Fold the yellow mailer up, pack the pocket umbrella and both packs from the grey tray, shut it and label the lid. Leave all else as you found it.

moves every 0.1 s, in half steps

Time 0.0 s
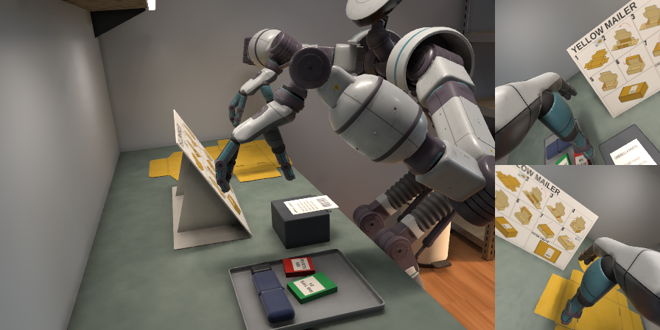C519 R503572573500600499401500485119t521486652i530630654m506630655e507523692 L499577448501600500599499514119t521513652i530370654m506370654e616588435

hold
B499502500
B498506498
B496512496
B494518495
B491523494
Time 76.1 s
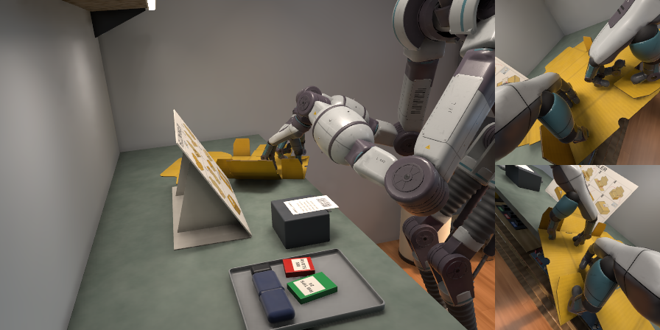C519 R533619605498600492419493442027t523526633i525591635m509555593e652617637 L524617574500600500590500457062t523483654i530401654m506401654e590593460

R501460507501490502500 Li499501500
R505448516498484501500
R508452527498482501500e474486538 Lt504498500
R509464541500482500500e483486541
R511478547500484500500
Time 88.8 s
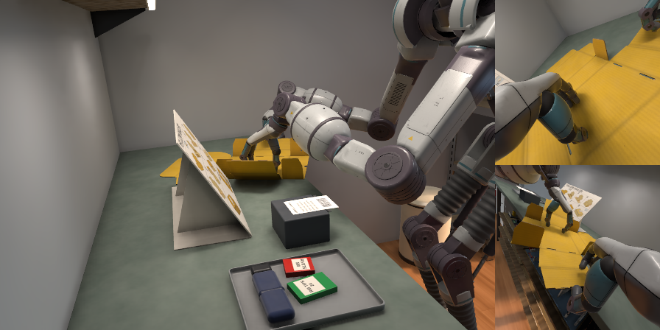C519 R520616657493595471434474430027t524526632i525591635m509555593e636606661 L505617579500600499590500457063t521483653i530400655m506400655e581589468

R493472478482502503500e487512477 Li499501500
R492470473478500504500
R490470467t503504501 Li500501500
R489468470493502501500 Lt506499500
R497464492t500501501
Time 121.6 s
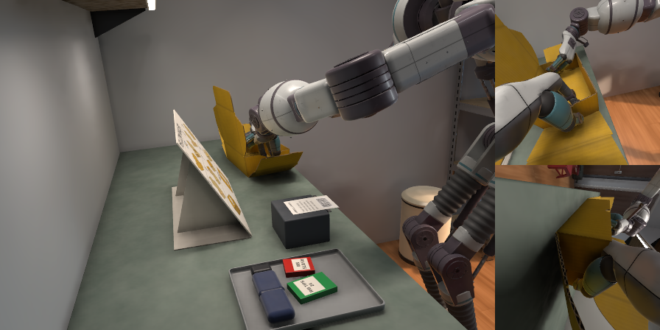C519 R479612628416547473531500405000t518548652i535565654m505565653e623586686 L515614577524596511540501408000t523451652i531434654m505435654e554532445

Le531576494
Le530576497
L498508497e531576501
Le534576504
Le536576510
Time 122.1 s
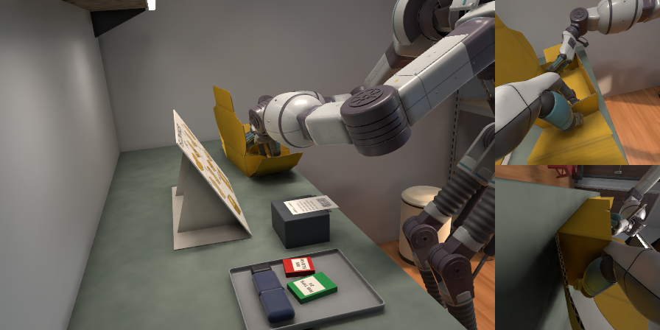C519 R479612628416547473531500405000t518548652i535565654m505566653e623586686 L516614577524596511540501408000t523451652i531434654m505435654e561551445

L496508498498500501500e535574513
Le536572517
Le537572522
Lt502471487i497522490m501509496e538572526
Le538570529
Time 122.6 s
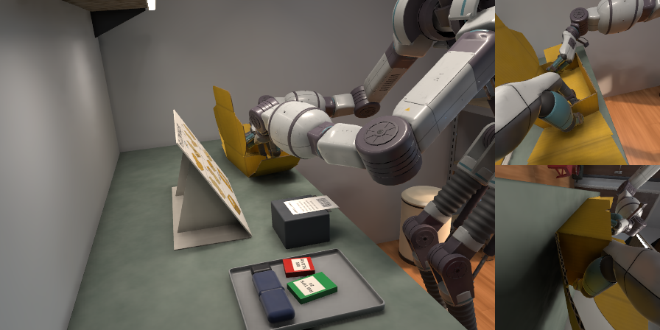C519 R479612628416547473531500405000t518548652i535565654m505565653e623586685 L516614577524597511540501408000t523451652i531434654m505435654e570568450

L498508497497500500500e537566532
Le527546525
hold
L499508498
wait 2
Lt499480493i495515494m501506497
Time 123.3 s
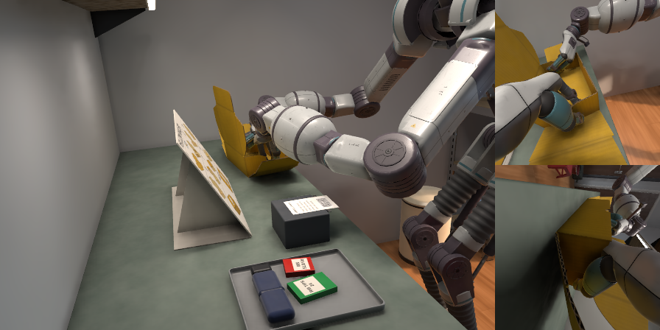C519 R479612628416547473531500405000t518548652i535565654m505565653e623586686 L515614577523597511540501408000t524451652i534434655m505435654e575577454

Lt500495499i499503499m500502500
Lt500501500i501500500m500499500
Li501499500
Lt500501499i501500499m500499499
Li500500499
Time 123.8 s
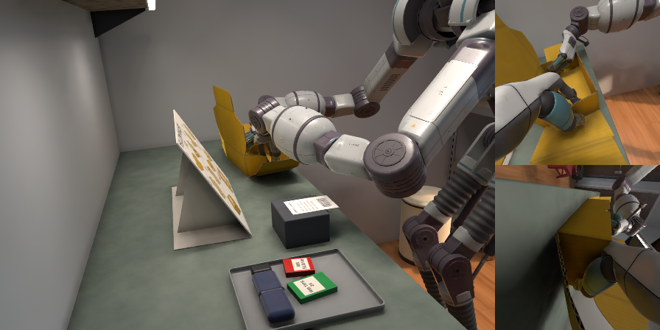C519 R479612628416547473531500405000t518548652i535565654m505565653e623586686 L515614576523597511540501408000t525453653i535431655m505433655e575577454

Lt500504500i501497500m500496500
Lt498509501i500492500m500489500
Lt497513501i498490499
Lt496513501i496494500m501494500
Lt496510500
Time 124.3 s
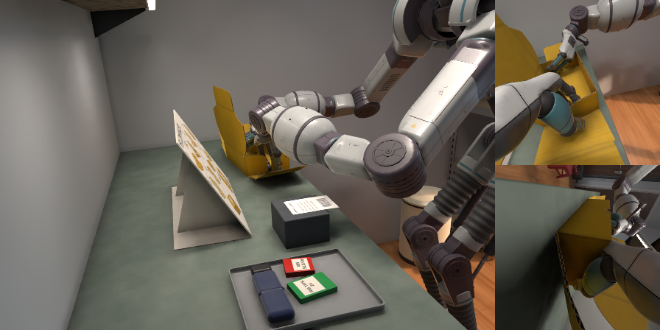C519 R479612628416547473531500405000t518548652i535565654m505565653e623586686 L515615576523597510540500408020t523463653i533422654m505423654e575577454

Lt497507500i497500500
L498500501t498508500i498497500m500496500
L498486501t498511500i499493500m500493500
L501464502502498503500t499508500i500496500m500495500
L511428504510492513500t500506500i500495500m500494500
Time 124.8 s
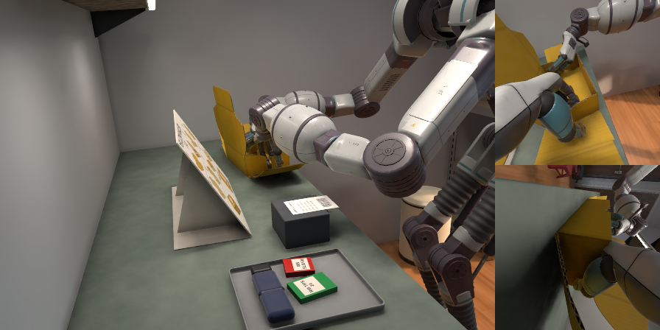C519 R479612628416547473531500405000t518548652i535565654m505565653e623586686 L516612576523597511540501408039t519476653i530417655m506417654e575577454

L524400504517486522500t502502500i500493500m500493500
L530386499521484530500t502503500i500490500m500490500
L529388492522482531500t501503500i500491500m500491500
L527392476522482528500
L526408455522484528500t500501501
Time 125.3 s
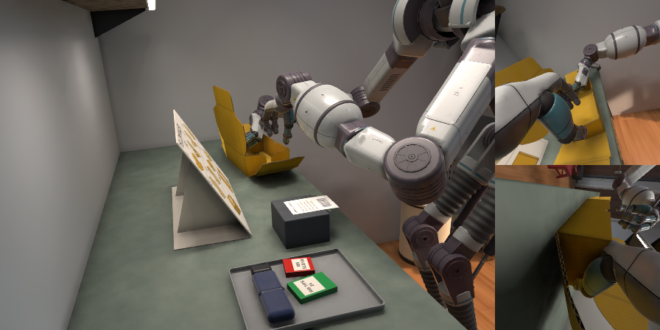C519 R479612628416547473531500405000t518548652i535565654m505565653e623586686 L521585575497596528549526417054t521480653i530405655m506405654e583577442

L518442422522484528500
L513482396522484528500
L508514383522482528500
L506530381521482530500
L504544385521484530500
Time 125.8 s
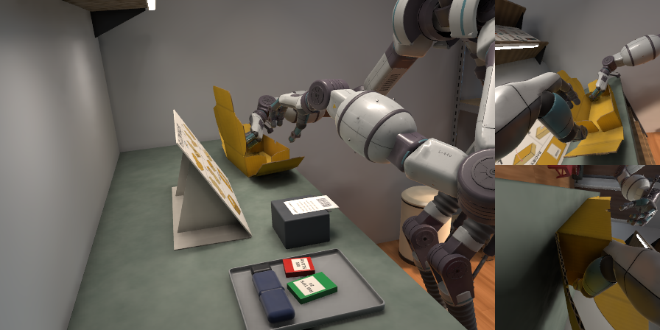C519 R479612628416547473531500405000t518548652i535565654m505565653e623586686 L524578552469585543550553432055t521480654i530405655m506404654e613579418

L503552389521484530500
L501568398522482528500
L499584414518484527500
L497604447512488519500
L489610483506492511500
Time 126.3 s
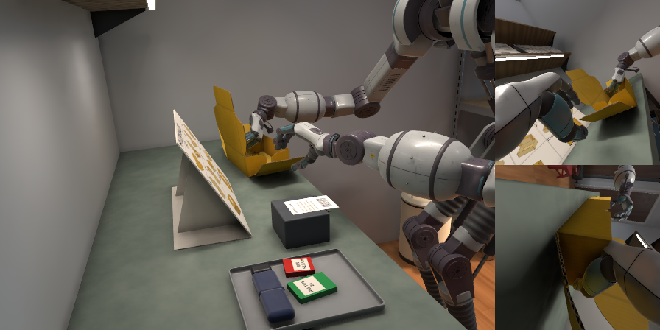C519 R479612628416547473531500405000t518548652i535565654m505565653e623586685 L524594529446567550543574448055t521480654i530405655m506404654e643576407

L482604529
L478580553
L483544543500500500500
hold
hold
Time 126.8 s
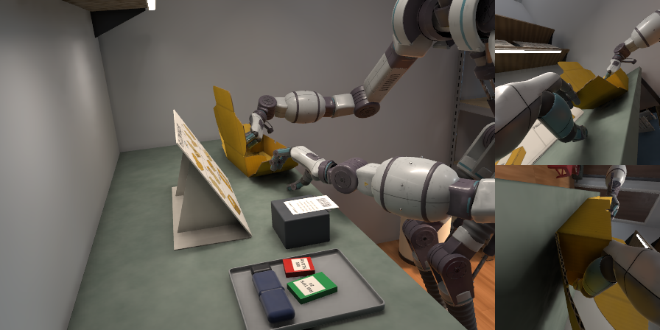C519 R479612628416547473531500405000t518548652i535565654m505566653e623586686 L521610536444565551543575450055t521480654i530405655m506404654e642586415

hold
hold
L497502502
L495504504
hold
hold
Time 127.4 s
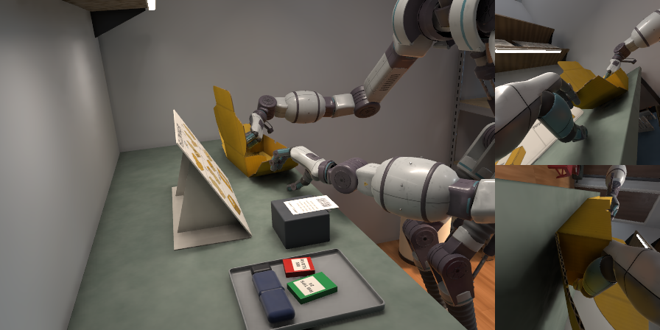C519 R479612628416547473531500405000t518548652i535565654m505565653e623586686 L521610536444566551543575450055t521480654i530405655m506404654e642586415

hold
L489486521
L481468540i500499500
L476454551
L480454549t500501500i500498500m500499500
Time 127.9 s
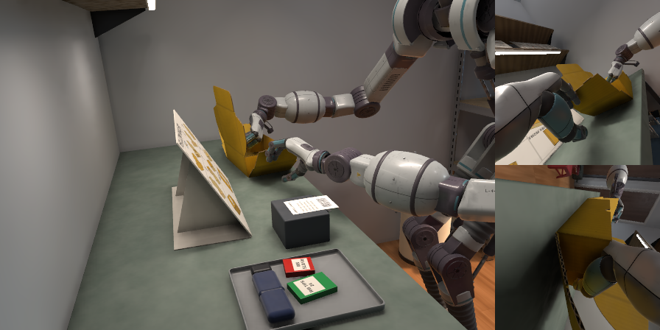C519 R479612628416547473531500405000t518548652i535565654m505566653e623586686 L517604543444566551543575450056t521480654i530404655m506404654e639590421

L481458550t500502500m500498500
L480462556t500501500
L478470563t500503500i500497500m500497500
L475476565t500501500i500498500m500499500
L474486568500502500500t500503500i500495500m500497500
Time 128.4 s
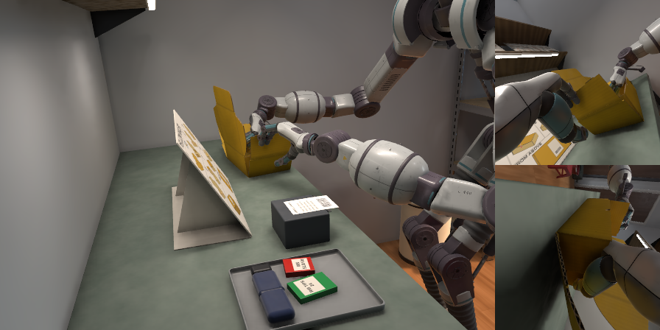C519 R479612628416547473531500405000t518548652i535565654m505565653e623586686 L512595558444566551543575450061t521482654i530402654m506401654e632600435

L472494568500506500500t500501500i500497500m500499500
L469502567499512498500t500504500i500494500m500497500
L469510562499518498500t501497499i500501500m500502500
L476506544500514500500m500501500
L481502528499510498500t501489499i500507500m500504500
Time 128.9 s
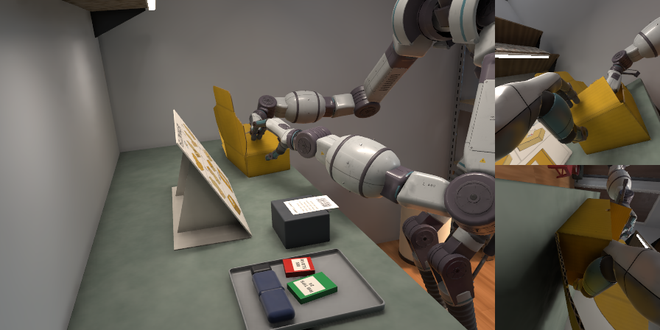C519 R479612628416547473531500405000t518548652i535565654m505565653e623586686 L507595572450566556538575445060t522481653i530401654m506401654e615597440

L483510531489516493500t500501500i500501500m500501500e433462492
L474520538481522489500t500502500i500501500m500501500e401440490
L476524534474522482500i500498500e399438494
L482518519470518481500m500501500e414442501
L489512511467514480500e425450508
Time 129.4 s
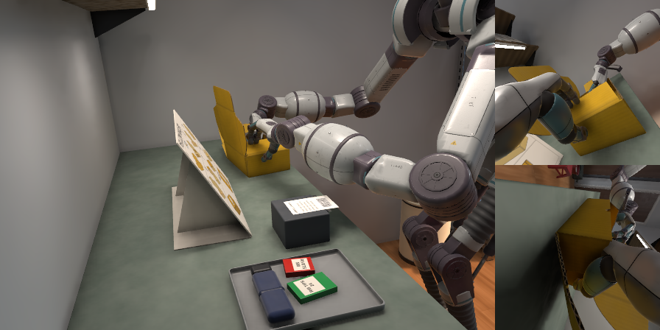C519 R479612628416547473531500405000t518548652i535565654m505565653e623586686 L503599578466580549535559427059t522481653i529402654m506403654e596586439

L489510511467512480500i500501500m500501500
L490514513465512481500t500495500i500503500m500501500
L489512511464512483500t500490500i500507500m500503500
L490514510462512484500t501483498i500511499m500505499
L490516510462512484500t500488498i500508499m500504499
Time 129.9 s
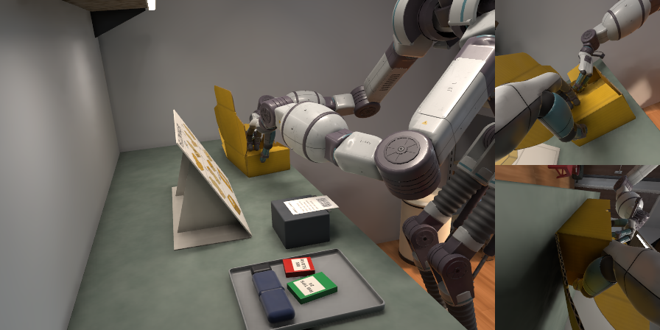C519 R479612628416547473531500405000t518548652i535565654m506565653e623586686 L502602579481594527534532412049t522476653i529406654m506406654e578574444

L491520512465508484500t500489498i500507499m500504499
L493524511465502484500t499492499m500502500
L491528507467498487500t499496500i500502500
L490530503472498494500t499496500
L492530499481498508500t500493499i500501500m500502500
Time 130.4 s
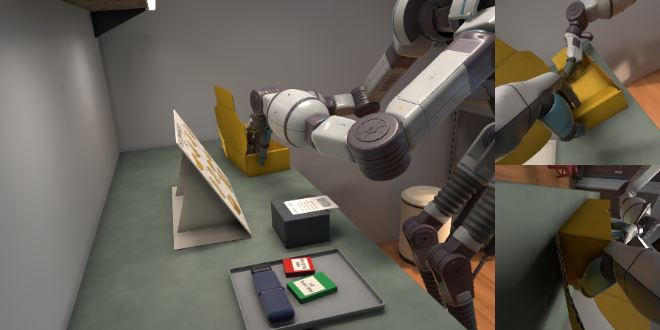C519 R479612628416547473531500405000t518548652i535565654m506565653e623586686 L501608578492600498534501406041t522472652i529412654m506409653e566566454

L496526498486500524500t500492499i500503500
L500522497488500530500t500492499i500504500m500503500
L499520498489500529500t500492499i500505500m500503500
L498520497491500527500t500492499i500505499m500503500
L496520495491500527500t501491499i500506499m500503500
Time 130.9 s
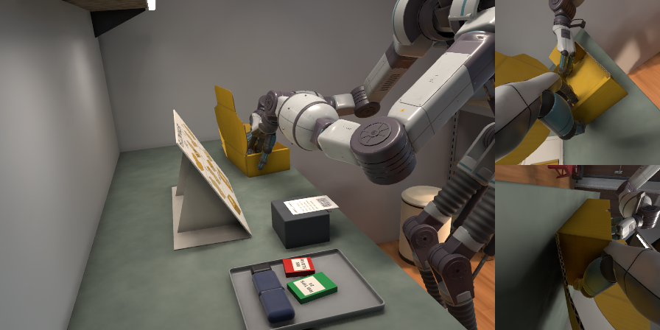C519 R479612628416547473531500405000t518548652i535565654m506565653e623586686 L500612576469594489534500406031t522466652i529416653m506414653e568568453

L498518494491500527500t501490498i500506499m500503500
L499518496491500525500t501490498i500506499m500504500
L498516497491500525500t500490498i500506499m500504500e514512495
L498516497493500523500t500490498i500506499m500504499
L498514497492500522500t500490498i500506499m500504499
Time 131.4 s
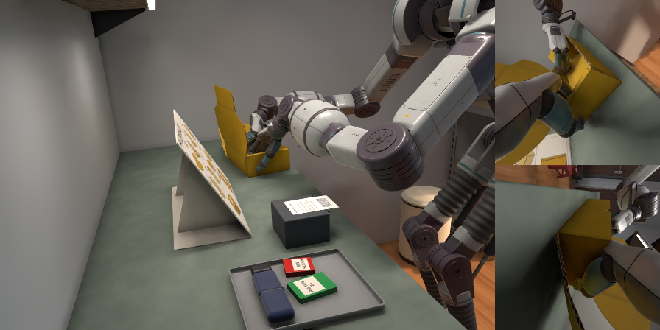C519 R479612628416547473531500405000t518548652i535565654m506565653e623586686 L500614574451585482534500406017t522458651i529423652m506420653e571571452

L496516495493500521500t501489497i500506499m500504499
L496514495493500521500t501490498i500508499
L495516494493500518500t501489497i500509498m500503500
L495514496496500511500t501488497i500510498m500503500
L494510499t501488497i500509498m500504500
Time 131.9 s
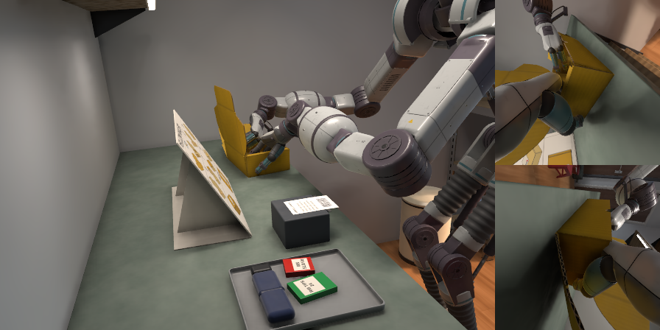C519 R479612628416547473531500405000t518548652i535565654m506565653e623586686 L500615573440577479534500406007t523453650i530427652m506425652e575575451

L496506501498500501500t501488496i500509497m500504499
Lt502486496i500510497m500504499
Lt502485495i500511496m501505499
L494506502499500506500t502484495
L497506502495500516500t502483494i499513496m500506498
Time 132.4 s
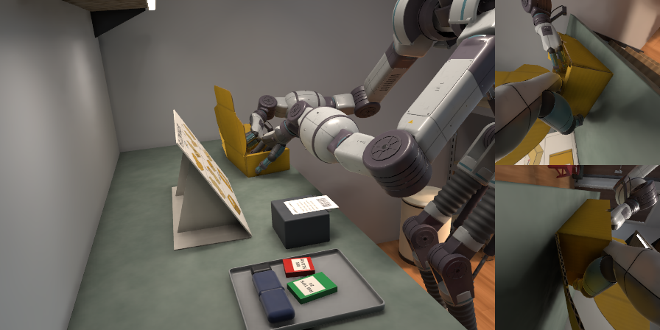C519 R479612628416547473531500405000t518548652i535565654m506565653e623586686 L500615573438575478534500406004t523452651i530428653m506427653e575575451

L500504503491502525500t502482493
L500502503489502529500t502481493i499515495m500507497
L497508502489502531500t502479492i500516494m501508497
L498522501489500534500t502482493i500514495m501507497e523528507
L500526500489500529500t500486495i499510497m500505498e522526508
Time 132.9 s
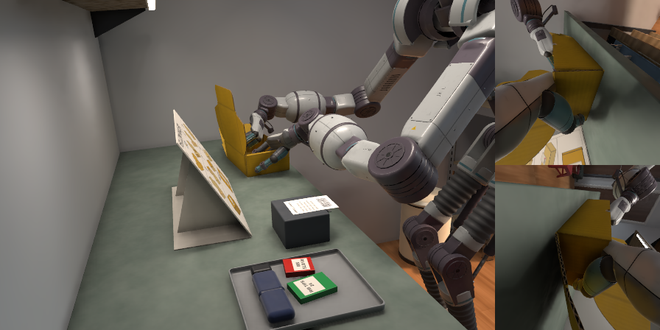C519 R479612628416546473531500405000t518548652i535565654m506565652e623586686 L500614573424559473534501406004t525453651i530429653m506428653e579580453

Lt499484495i499509497m500504499
L499530498492502519500t499483494
Lt499485495i500508497
Lt499488496i500507498m500503499
Lt499490497i500505498m500502499
